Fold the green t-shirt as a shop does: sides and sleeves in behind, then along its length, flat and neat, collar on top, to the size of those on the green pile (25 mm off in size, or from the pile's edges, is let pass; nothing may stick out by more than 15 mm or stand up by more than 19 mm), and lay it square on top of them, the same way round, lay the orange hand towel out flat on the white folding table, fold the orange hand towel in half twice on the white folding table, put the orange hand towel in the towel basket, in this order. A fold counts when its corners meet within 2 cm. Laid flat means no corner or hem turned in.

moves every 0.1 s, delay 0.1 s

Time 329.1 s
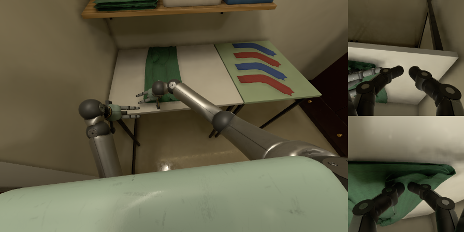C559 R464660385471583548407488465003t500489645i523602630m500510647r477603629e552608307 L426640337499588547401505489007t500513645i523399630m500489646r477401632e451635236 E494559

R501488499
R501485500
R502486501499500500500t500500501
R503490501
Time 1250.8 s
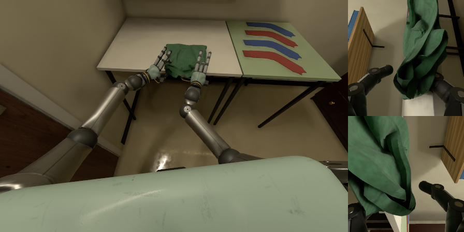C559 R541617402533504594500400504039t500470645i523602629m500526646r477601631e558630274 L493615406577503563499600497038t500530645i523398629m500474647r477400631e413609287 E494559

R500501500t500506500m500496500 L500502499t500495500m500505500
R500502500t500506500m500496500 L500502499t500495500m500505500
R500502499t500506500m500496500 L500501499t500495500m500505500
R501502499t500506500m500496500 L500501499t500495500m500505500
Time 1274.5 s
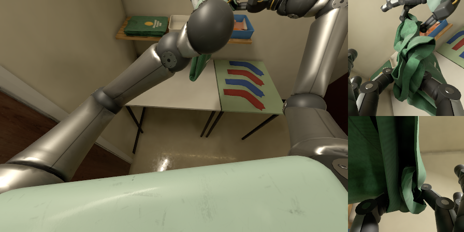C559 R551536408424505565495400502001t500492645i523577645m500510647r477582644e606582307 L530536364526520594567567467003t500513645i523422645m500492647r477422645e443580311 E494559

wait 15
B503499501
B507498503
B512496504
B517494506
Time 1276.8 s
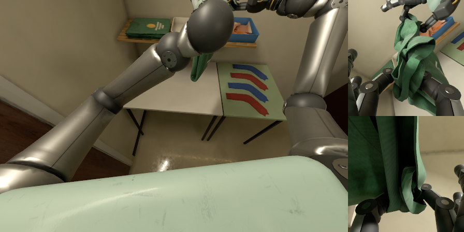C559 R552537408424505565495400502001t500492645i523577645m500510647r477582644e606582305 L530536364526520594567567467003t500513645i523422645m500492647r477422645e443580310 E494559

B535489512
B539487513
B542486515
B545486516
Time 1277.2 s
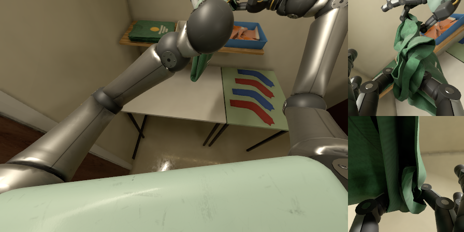C559 R552536408424505565495400502001t500492645i523577645m500510647r477582644e606582308 L530536364526520594567567467003t500513645i523422645m500492647r477422645e443580312 E494559

B547485516
L498499498 B549485517
B552484518
B553483518
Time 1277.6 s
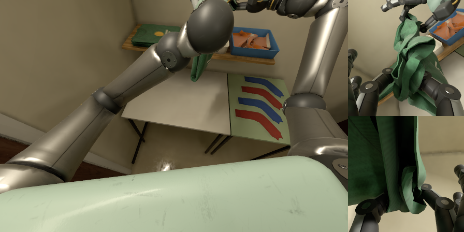C559 R551536408424505565495400502001t500492645i523577645m500510647r477582644e606582303 L530536364526520594567567467003t500513645i523422645m500492647r477422645e443580309 E494559

B554483519
B555483519
B555483519
B556482520
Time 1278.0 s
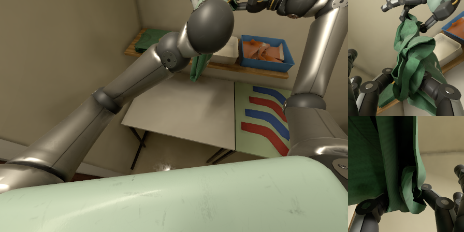C559 R551536408424505565495400502001t500492645i523577645m500510647r477582644e606582307 L530536364526520594567567467003t500513645i523422645m500492647r477422645e443580311 E494559

B555483519
B556483519
B554483519
B553483519
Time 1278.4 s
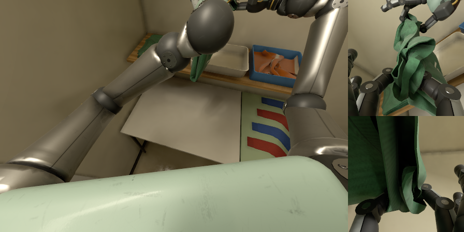C559 R551536408424505565495400502001t500492645i523577645m500510647r477582644e606582307 L530536363526520594567567467003t500513645i523422645m500492647r477422645e443580311 E494559

B551484518
B549485517
B547485516
B545485515
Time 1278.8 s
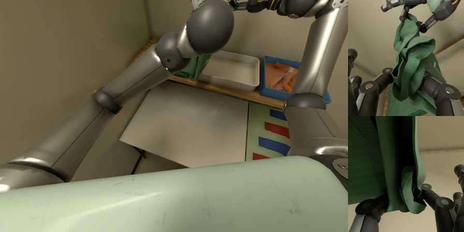C559 R551536407424505565495400502001t500492645i523577645m500510647r477582644e606582306 L530536363526520594567567467003t500513645i523422645m500492647r477422645e443580311 E494559

B541487515
B538488514
B536488512
B532490511
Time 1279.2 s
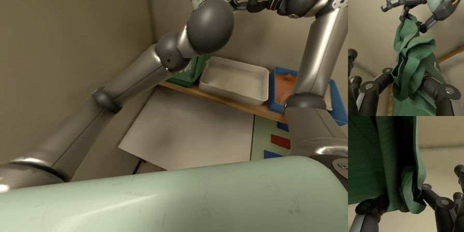C559 R551536407424505565495400502001t500492645i523577645m500510647r477582644e606582304 L530536363526520594567567467003t500513645i523422645m500492647r477422645e443580309 E494559

B528491510
B524492508
B520493507
B516495506
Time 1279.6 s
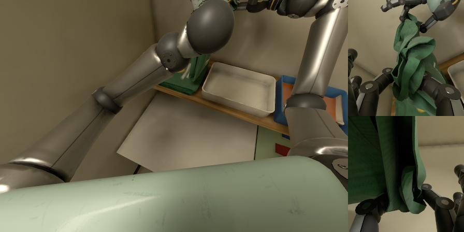C559 R551537407424505565495400502001t500492645i523577645m500510647r477582644e606582304 L530536363526520594567567467003t500513645i523422645m500492647r477422645e443580309 E494559

B511497504
B507498502
hold
hold
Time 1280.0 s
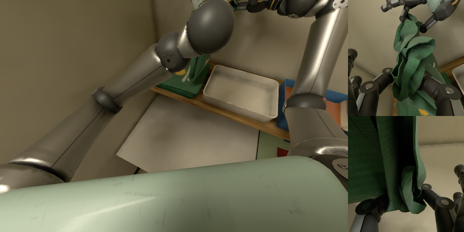C559 R551536407424505565495400502001t500492645i523577645m500510647r477582644e606582306 L530536363527520594567567467003t500513645i523422645m500492647r477422645e443580310 E494559

hold
hold
hold
hold
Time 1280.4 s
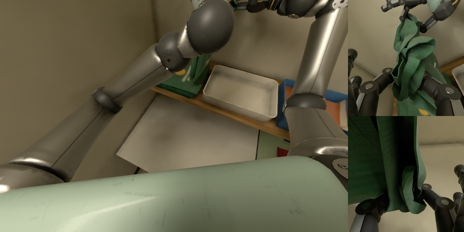C559 R552536408424505565495400502001t500492645i523577645m500510647r477582644e606582307 L530536363526520594567567467003t500513645i523422645m500492647r477422645e443580312 E494559

hold
hold
hold
hold
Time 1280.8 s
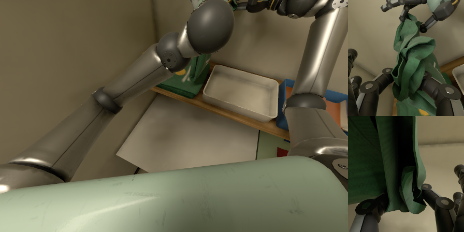C559 R551536408424505565495400502001t500492645i523577645m500510647r477582644e606582307 L530536363526520594567567467003t500513645i523422645m500492647r477422645e443580311 E494559

hold
hold
hold
hold
hold
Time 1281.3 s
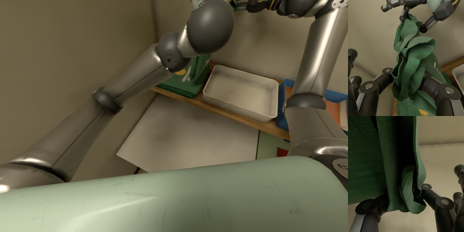C559 R551536408424505565495400502001t500492645i523577645m500510647r477582644e606582307 L530536363526520594567567467003t500513645i523422645m500492647r477422645e443580311 E494559

hold
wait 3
R499502497 L499502497
R499505496 L499505497
R498506496 L499507496
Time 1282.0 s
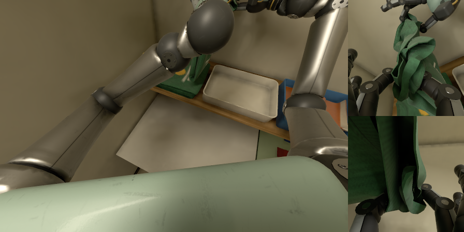C559 R552537408424505565495400502001t500492645i523577645m500510647r477582644e606583306 L530537363526520594567567467003t500513645i523422645m500492647r477422645e443580311 E494559

R498506496 L499507496
R499507495 L498508496
R499508495500499500500 L498509496500499500500
R499508496 L499508495
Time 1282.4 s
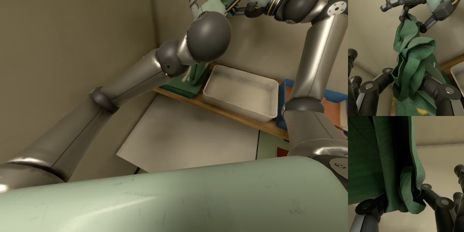C559 R551540406424505565495400502001t500492645i523577645m500510647r477582644e606585305 L530540362526520594567567467003t500513645i523422645m500492647r477422645e440580311 E494559

R499508496 L500508495
R499507496 L499507496
R499505496 L499505497
L499503497
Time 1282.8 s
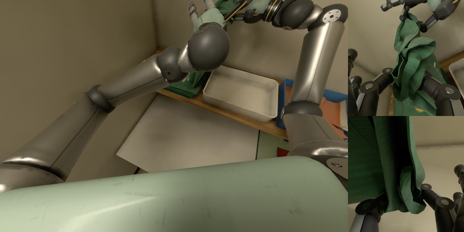C559 R552544405424505565495400502001t500492645i523577645m500510647r477582644e607588303 L530544361526520595567567468003t500513645i523422645m500492647r477422645e438579312 E494559

hold
hold
hold
R498499498
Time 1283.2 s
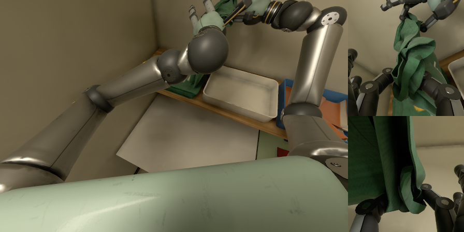C559 R552545405424505565495400502001t500492645i523577645m500510647r477582644e607589302 L530545361526520595567567468003t500513645i523422645m500492647r477422645e437579312 E494559

hold
L498499499
L498499499501500499500
hold
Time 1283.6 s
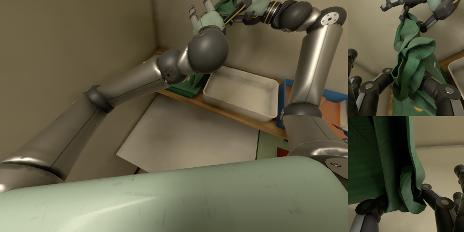C559 R552545405424505565495400502001t500492645i523577645m500510647r477582644e607589302 L530545361526520595567567468003t500513645i523422645m500492647r477422645e437579312 E494559

hold
hold
hold
hold
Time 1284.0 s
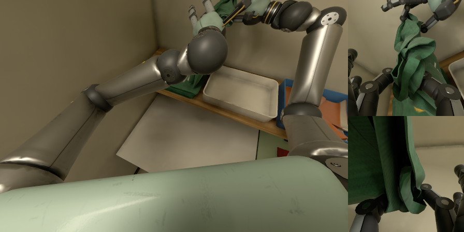C559 R552545405424505565495400502001t500492645i523577645m500510647r477582644e607589302 L530545361526519595567567468003t500513645i523422645m500492647r477422645e436578312 E494559

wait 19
R502502497 L502502497
R505505496 L504505495500499500500
R506507496 L505506495
R504508496 L504507496
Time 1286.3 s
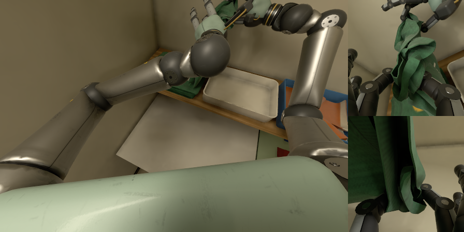C559 R554547405424505565495400502001t500492645i523577645m500510647r477582644e608590301 L532547361525519595567567469003t500513645i523422645m500492647r477422645e437576313 E494559

R501509497 L502509497
R498509498 L498510498499500499500
R496509499 L496510498
R496509500499500499500 L496510499499499500500
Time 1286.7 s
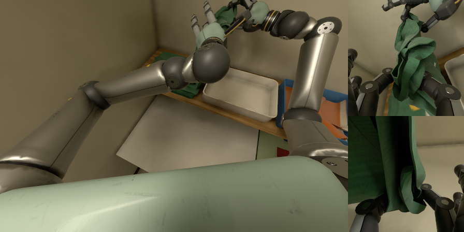C559 R554552404424505565495400502001t500492645i523577645m500510647r477582644e608592299 L532551360525520595568566468003t500513645i523422645m500492647r477422645e435575313 E494559

R493508501499500497500 L494508500499499500500
R491507502499500497500 L491507502498499499500
R488506503499500497500 L488506503498499499500
R486505504498500497500 L486506504498499499500
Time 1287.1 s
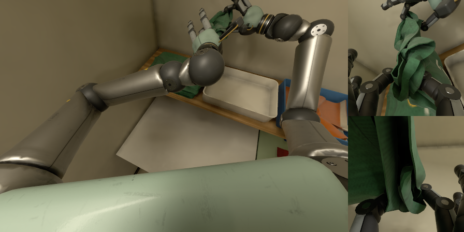C559 R551556406424509564492400504001t500492645i523577645m500510647r477582644e607592299 L530555362524522595568565468003t500513645i523422645m500492647r477422645e433577312 E494559

R486506504498500496500 L487507504498499499500
R488507503499500496500 L488508503499498499500
R489507502499500496500 L489508502499498499500
R490507502499500497500 L490507502498499500500
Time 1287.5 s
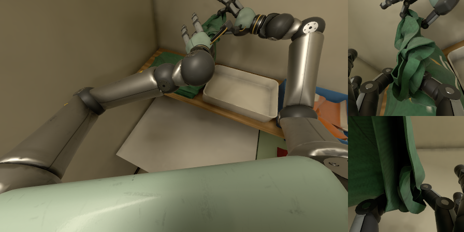C559 R546559408425515564486401507001t500492645i523577645m500510647r477582644e605591302 L524559364522524595570564468003t500513645i523422645m500492647r477422645e429580310 E494559

R490507502498500497500 L490508502498499500500
R490507502498500496500 L490507502498498499500
R490506502499500496500 L491507502
R491506502499500497500 L492507502498499499500
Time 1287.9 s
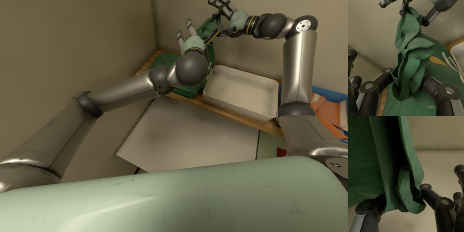C559 R542563410425520564481402509001t500491645i523577645m500510647r477582644e604590304 L521563366520527594571563467003t500513645i523422645m500492647r477422645e426583309 E494559

R492507502499500498500 L492507502
R493506501499500498500 L492507501499499500500
R493506501499500497500 L493507501499499500500
R493505500499500497500 L494506500498499499500
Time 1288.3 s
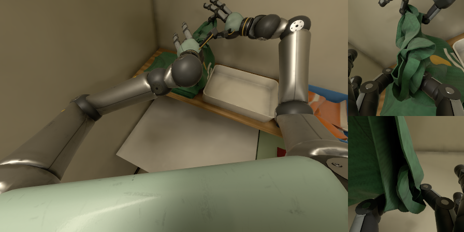C559 R539566411426524563477403511001t500491645i523577645m500510647r477582644e602589305 L518566367519529594571562467003t500513645i523422645m500492647r477422645e424586307 E494559

R495503499 L495503500
hold
hold
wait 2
L499499498
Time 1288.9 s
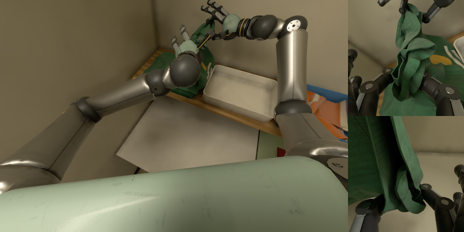C559 R539568412427525563476403511001t500491645i523577645m500510647r477582644e602589305 L517567367519530594572561466003t500513645i523422645m500492647r477422645e424587306 E494559

R497498499
hold
hold
hold
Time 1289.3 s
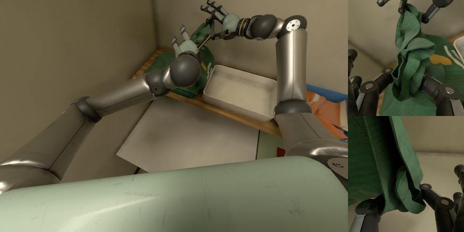C559 R538567412427525563476403511001t500491645i523577645m500510647r477582644e602589306 L517567367519530594572561466003t500513645i523422645m500492647r477422645e424587307 E494559

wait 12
R498495498 L499495498
R498491498 L498491498501500500500
R499488498500500501500 L498489498
R499488498 L499488498
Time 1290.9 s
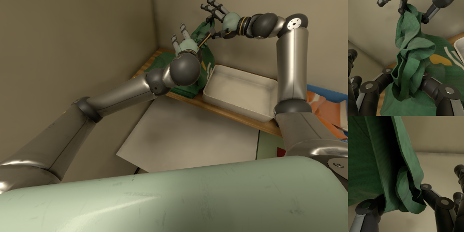C559 R538566412427525563476403511001t500491645i523577645m500510647r477582644e602589306 L517566367519529594572561467003t500513645i523422645m500492647r477422645e424587307 E494559

R499487498501500501500 L499488498501501500500
R499486498 L498487499
R499487498501500501500 L498487499
R498488498 L499488499501500499500
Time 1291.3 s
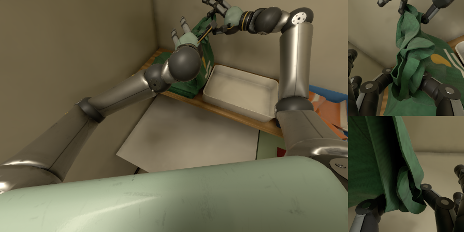C559 R538560412426524563478403510001t500491645i523577645m500510647r477582644e602586308 L517560368519529594571562466003t500513645i523422645m500492647r477422645e427588306 E494559

R498488499 L499489498
R499489499 L498490498501500500500
R499494498 L498494498
hold
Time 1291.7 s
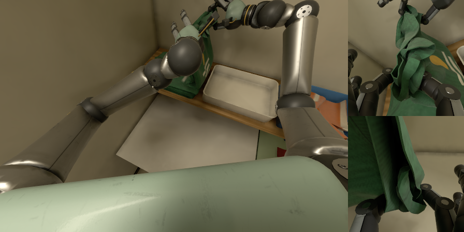C559 R538556412426523563479403510001t500492645i523577645m500510647r477582644e602584309 L517556368520528594571562467003t500513645i523422645m500492647r477422645e429588307 E494559

L499498498
R499499498501500501500
hold
hold
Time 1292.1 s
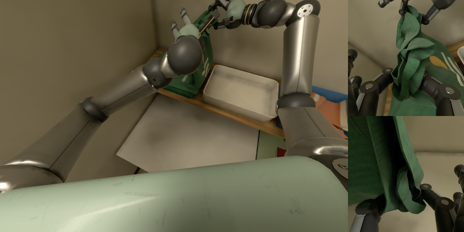C559 R538556412426522563479403510001t500492645i523577645m500510647r477582644e602585309 L517556368520527594571562467003t500513645i523422645m500492647r477422645e429588307 E494559

hold
hold
hold
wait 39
R501497497 L501497497
